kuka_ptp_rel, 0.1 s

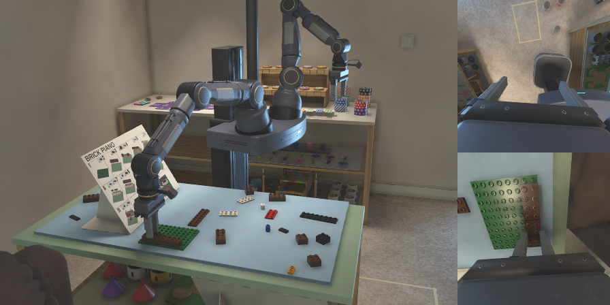R joints 91 62 6 40 -7 59 -100, 71 -802 53, 0 0 -100, 24 -97 0, 25. L joints 25 -9 20 132 -20 56 7, 271 264 317, 0 0 -100, 0 -100 0, 110. Torso joints 581. Base. Camera 987 -1704 719, -53 79 -31, 83 55 -3

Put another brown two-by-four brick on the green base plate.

R: PTP_REL {A1 -0.03, A2 0.57, A3 -0.02, A4 -0.49, A5 -0.01, A6 -0.07, A7 -0.02}
R: GRIP(13.6)
L: PTP_REL {A1 -0.03, A2 -0.01, A3 0.04, A4 -0.01, A5 0.00, A6 0.03, A7 0.06}
